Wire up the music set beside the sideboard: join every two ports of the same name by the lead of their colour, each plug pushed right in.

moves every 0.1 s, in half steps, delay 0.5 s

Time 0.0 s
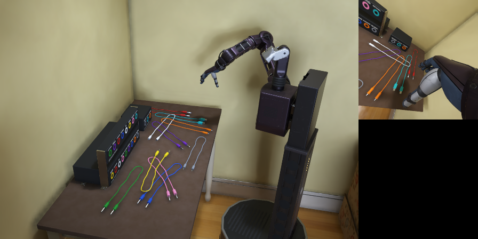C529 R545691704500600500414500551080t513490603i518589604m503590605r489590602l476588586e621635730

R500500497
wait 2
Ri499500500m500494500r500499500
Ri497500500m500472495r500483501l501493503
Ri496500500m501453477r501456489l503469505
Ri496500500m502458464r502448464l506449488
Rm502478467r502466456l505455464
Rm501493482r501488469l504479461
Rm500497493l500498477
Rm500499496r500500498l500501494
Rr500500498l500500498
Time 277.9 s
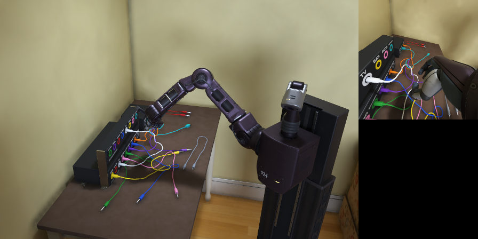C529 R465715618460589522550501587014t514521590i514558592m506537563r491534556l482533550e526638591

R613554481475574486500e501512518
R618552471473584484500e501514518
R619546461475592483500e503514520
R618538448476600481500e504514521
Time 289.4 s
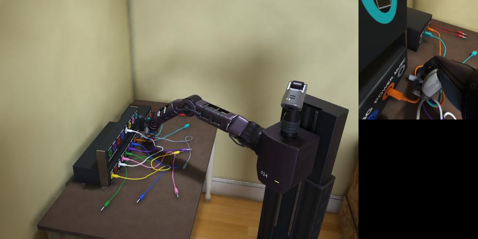C529 R454756661452587492522521595002t515528591i515547592m506538553r491536547l481535543e517678607

R499494499503506509500
R500496500503506509500
R497496500503506509500
R494496500501504507500
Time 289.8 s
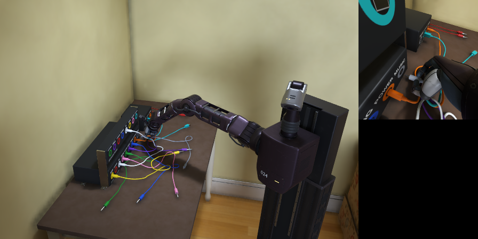C529 R454756661450586493523521595002t515528591i515547592m506538553r491536547l481535543e517677606

R492496500
R490498501500502503500
R492498500501502504500
R496498499503500506500
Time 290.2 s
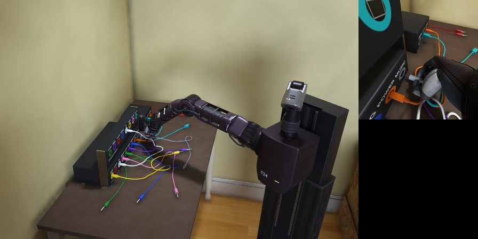C529 R453755662445583497525521595002t515528591i515547592m506538553r491536547l481535543e515677604

R499498499501500504500
Rt500507497i501493496
Ri501494497
Ri502493496
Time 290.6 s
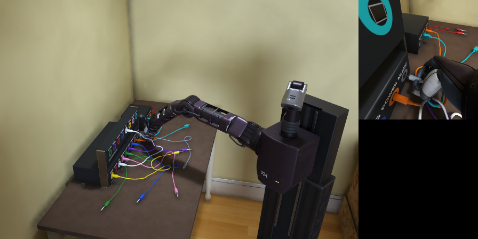C529 R451755662442582498527521594002t515528591i515547592m506538553r491536547l481535543e515678604

Rt501508496i502491495
Rt502509496
Rt502510495i501490494
Rt502511494i501489493
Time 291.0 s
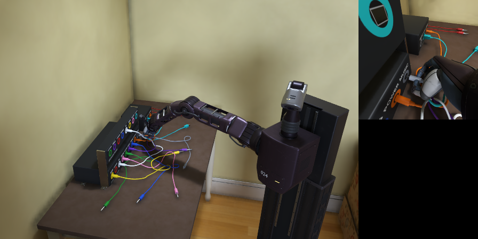C529 R450755663440580499527521594002t514528591i515547592m506538553r491536547l481535543e514679604

hold
Rt502511495m500500499e507504510
Re513504516
Re515506521
